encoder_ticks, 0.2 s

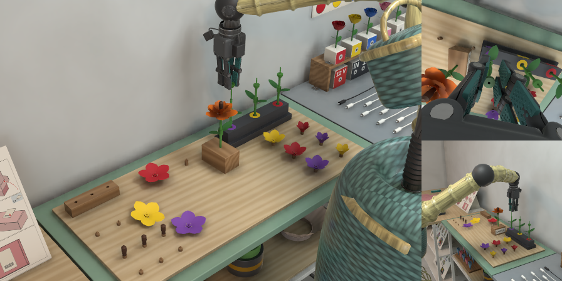R joints 135 38 43 94 -55 -76 40, 784 -264 229, 0 1 -100, -7 -100 -1, 18. Torso joints 548. Base. Camera -335 905 1126, 59 -58 -57, -70 -72 0
3587,2480,2542,3113,1417,1189,2508,18,548,0,0,2048

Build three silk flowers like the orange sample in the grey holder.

3583,2480,2539,3116,1415,1196,2509,11,548,0,0,2048
